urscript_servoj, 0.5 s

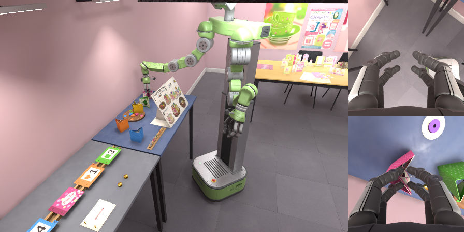R joints 49 38 18 34 145 110 24, 459 -626 94, 0 0 -100, 30 95 0, 5, tips 19 -11 147, 18 10 147, -18 10 147, -18 -12 145. L joints 62 -28 55 103 139 152 148, 319 462 234, 41 5 -91, -13 -98 -11, 25, tips 18 21 147, 18 -20 146, -18 -20 146, -18 20 146. Torso joints 829. Base. Camera 967 1203 952, -33 -78 -53, -91 42 -4
servoj([0.8482, 0.6699, 0.3207, 0.5857, 2.5250, 1.9130, 0.4120]) # right
rq_move(245) # right
set_thumb([0.019, -0.011, 0.147]) # right
set_index([0.018, 0.010, 0.147]) # right
set_middle([-0.018, 0.010, 0.147]) # right
set_ring([-0.018, -0.012, 0.145]) # right
servoj([1.0838, -0.4878, 0.9674, 1.7911, 2.4232, 2.6461, 2.5765]) # left
rq_move(205) # left
set_thumb([0.018, 0.021, 0.147]) # left
set_index([0.018, -0.020, 0.146]) # left
set_middle([-0.018, -0.020, 0.146]) # left
set_ring([-0.018, 0.020, 0.146]) # left
set_torso([0.829])
set_base([0.000, 0.000, 0.0000])

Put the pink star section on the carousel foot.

servoj([0.8526, 0.6855, 0.3078, 0.5734, 2.5299, 1.9040, 0.4117]) # right
rq_move(255) # right
set_thumb([0.019, -0.003, 0.143]) # right
set_index([0.018, -0.002, 0.142]) # right
set_middle([-0.018, -0.002, 0.142]) # right
set_ring([-0.018, -0.004, 0.143]) # right
servoj([1.0839, -0.4887, 0.9683, 1.7915, 2.4227, 2.6468, 2.5760]) # left
rq_move(204) # left
set_index([0.018, -0.020, 0.147]) # left
set_middle([-0.018, -0.020, 0.147]) # left
set_ring([-0.018, 0.020, 0.147]) # left
set_base([0.000, 0.000, 0.0001])
